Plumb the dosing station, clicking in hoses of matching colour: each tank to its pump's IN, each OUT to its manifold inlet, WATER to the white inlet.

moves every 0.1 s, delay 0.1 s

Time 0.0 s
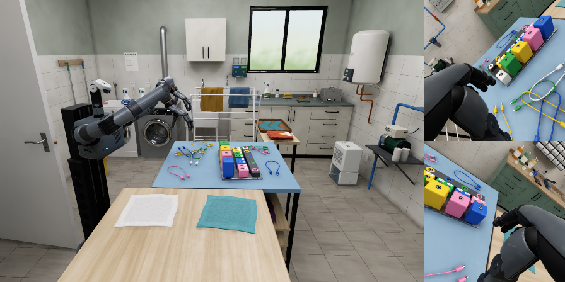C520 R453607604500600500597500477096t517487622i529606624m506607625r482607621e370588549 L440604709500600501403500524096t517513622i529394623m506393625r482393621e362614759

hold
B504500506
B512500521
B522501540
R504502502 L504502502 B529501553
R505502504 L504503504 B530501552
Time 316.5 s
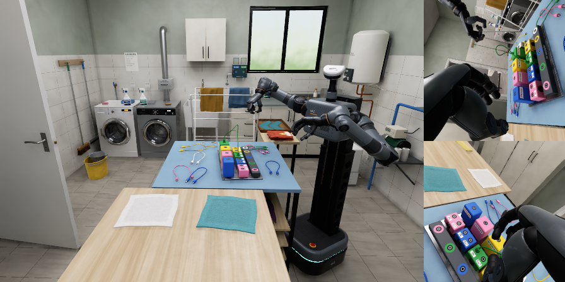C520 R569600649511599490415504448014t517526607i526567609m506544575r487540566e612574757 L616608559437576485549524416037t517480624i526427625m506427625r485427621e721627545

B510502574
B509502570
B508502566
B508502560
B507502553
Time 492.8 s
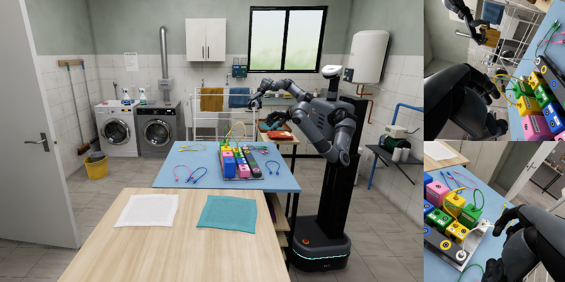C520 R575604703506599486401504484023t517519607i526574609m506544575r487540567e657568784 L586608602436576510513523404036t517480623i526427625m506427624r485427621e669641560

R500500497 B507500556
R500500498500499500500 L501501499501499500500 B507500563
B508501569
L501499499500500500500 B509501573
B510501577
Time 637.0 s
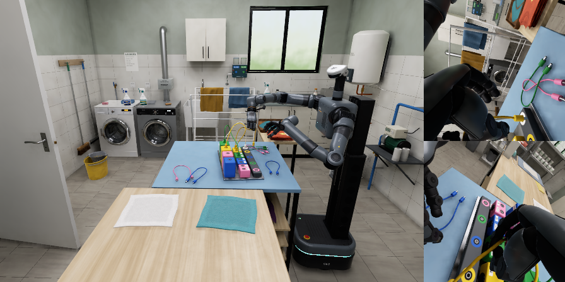C520 R570635671500600500483500402000t514541606i524546608m506545564r486542556e638590755 L599641671439576521497524403045t517484624i526422625m506422624r485422621e671648575

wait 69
L493510508500498502500
L485520515500496504500
R500500501 L481523519500496505500
L481523519500495505500
R500500501 L482523519500495505500
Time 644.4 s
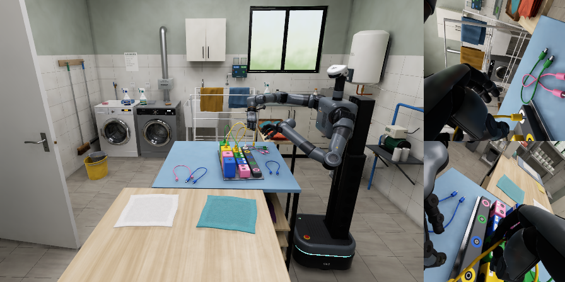C520 R570635671500600500483500402000t514541606i524546608m506545564r486542556e638590755 L593648676434573518500524403045t517484624i526422625m506422624r485422621e670651579

L482522518500495505500
L481518513500497504500
R500500499 L479514506500498503500t500497500i500503500m500502500r500503500
L479509500t500496500i500502500m500501500e492497504
L480505497t501489499i500506500m500503500r501506500e491495501
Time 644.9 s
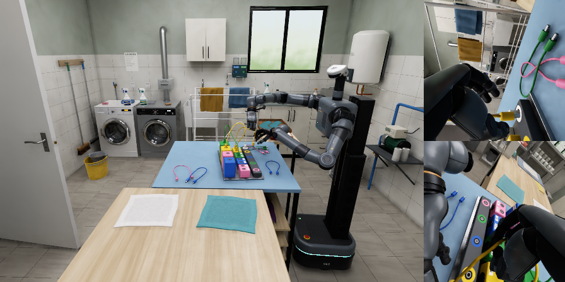C520 R570635672500600500483500402000t514541606i524546608m506545564r486542556e638590755 L582658683428568513505523403044t517483624i526423625m506423624r485423621e667655588

L484502497t500496500m500504500e492495501
L490500498t500497500i500505500m500505500r500505500e495497501
L495499499t499499500i500503500m500505500e497499500
Lt500498500m500501500e499500500
Lt501488497i499507498m500502499
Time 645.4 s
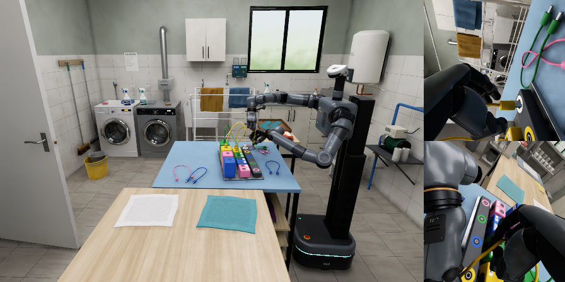C520 R570636671500600500483500402000t514541606i524546608m506545564r486542556e638590755 L575660682428568513505523403031t517476623i526430625m506429624r485430621e664653588

Lt500499500i500502500m500501500
R500500501 Lt501491498i500506499m500504499
Lt499506502i500497501m500501501
hold
hold
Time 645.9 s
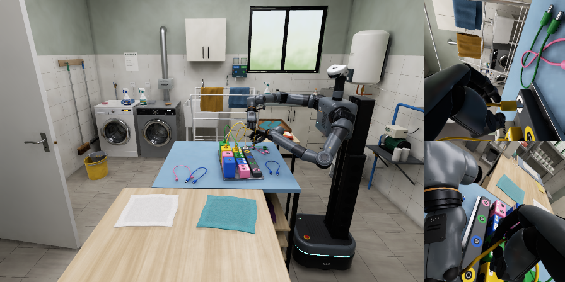C520 R570636671500600500483500402000t514541606i524546608m506545564r486542556e638590755 L575660682428568513505523403019t518469622i525435624m506432624r485431621e664653588

hold
Lt500501500
hold
hold
hold
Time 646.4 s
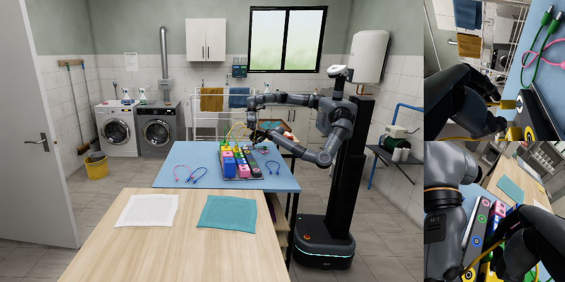C520 R570636671500600500483500402000t514541606i524546608m506545564r486542556e638590755 L575660682428568513505524403028t516476624i525431625m506431625r485431621e664653588

L502499500t500499500i500501500m500501500r500501500
Lt500496500i500503500m500503500r500503500
L502499500t500494500i500505500m500505500r500505500
L501499500t500494500i500505500m500505500r500505500
Lt500495500i500505500m500506500r500505500
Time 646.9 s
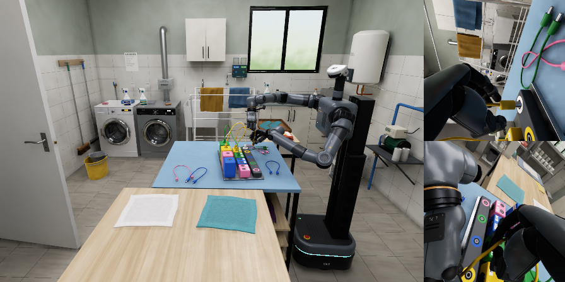C520 R570636671500600500483500402000t514541606i524546608m506545564r486542556e638590755 L576659682428568513505524403024t517473624i525433625m506433625r486432621e664653588

Lt500495500i500505500m500506500r500505500
Lt500495500i499505500m500506500r500505500
Lt500495500i499506500m500506500r500506500
Lt500495500i499506500m500506500r500506500
Lt500495500i499506500m500506500r501506500
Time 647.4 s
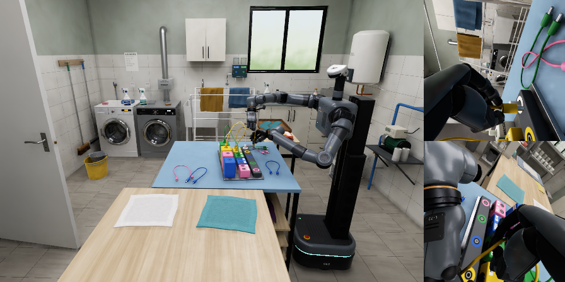C520 R570636671500600500483500402000t514541606i524546608m506545564r486542556e638590755 L576659682428568513505523403006t517465624i524442625m506443625r486441621e664653588

Lt500494500i499506500m500505500r501506500
Lt500493500i499507499m500506500r501506500
Lt500491499i499507498m500505499r501506500
Lt501490497i499507498m500503499
Lt502482494i499513496m500504498
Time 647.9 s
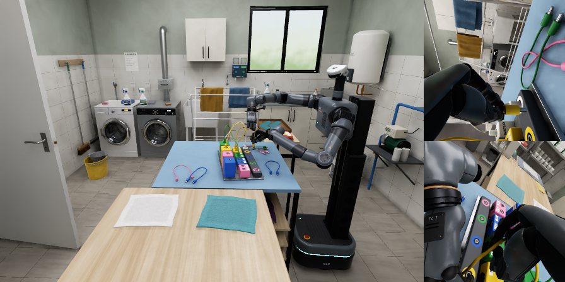C520 R570636671500600500483500402000t514541606i524546608m506545564r486542556e638590755 L576659682428568513505524403000t516462625i524446626m506451625r487450622e664653588

Lt503477491i499516494m500505497
Lt501483494i499512495m500503498
Lt501489497i499510497m500501500
hold
Lm500501500
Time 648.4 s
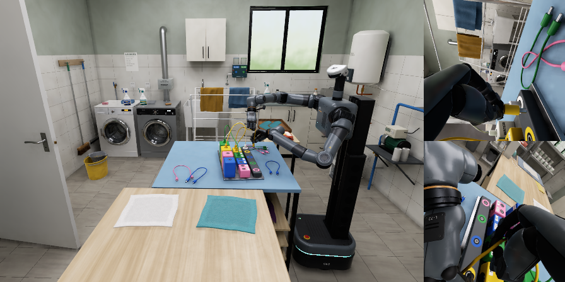C520 R570636671500600500483500402000t514541606i524546608m506545564r486542556e638590755 L576659682428568513505524403000t516460625i524446626m506453624r487453621e664653588

hold
Lt501488496
hold
hold
hold
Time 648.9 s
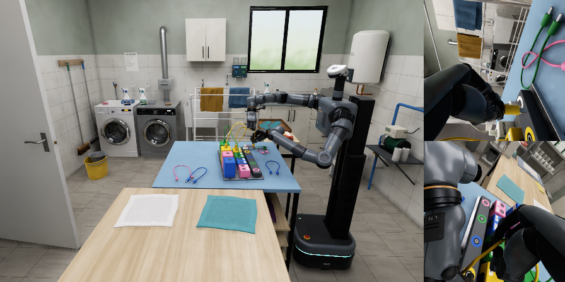C520 R570636671500600500483500402000t514541606i524546608m506545564r486542556e638590755 L576659682428568513505524403000t516461625i524446626m506453624r487453621e664653588

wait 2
Ri500491493
Rt504503498i500499496m500499503r500499503
Rt503492500i501512500m500498507r500499505
Rt503485503i502520501m500501508r500497507
Rt502486502i502519502m500500507r500498507
Ri501515501m500500507r500499505
Ri501509500
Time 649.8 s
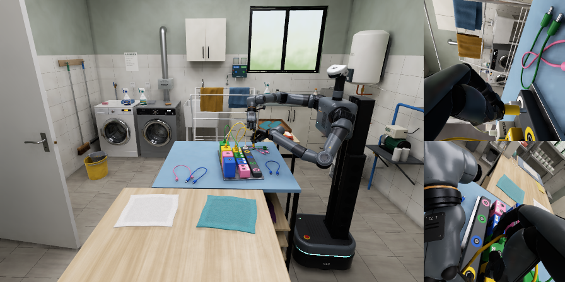C520 R570636671500600500483500402005t517532608i525560608m506545571r487540562e638590755 L576659682428568513505524403000t516461625i524446626m506453624r487453621e664653588

Ri500503500
R500500499498500500500t500495500i500501500m500500499
R501500496492499499500t500490501i501505500e501505504
R501499493486499498500t500488501i501508501m500500498
R501498493483500498500
